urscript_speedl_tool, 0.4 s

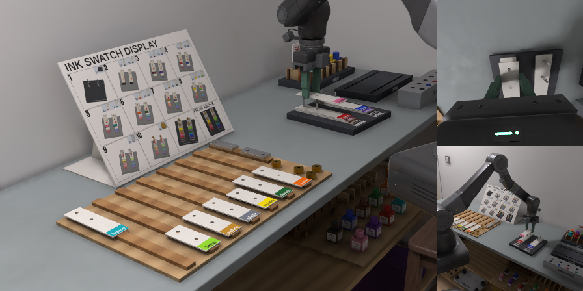R 237 490 1595, 0 100 -1, 70 0 72, 39. Base. Camera 566, -2 37 93, 100 4 0

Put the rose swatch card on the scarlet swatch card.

speedl(in_tool([-0.001, 0.000, 0.006, 0.00, 0.00, 0.00]), a=5)
rq_move(187)
set_base([0.000, 0.000, 0.000])
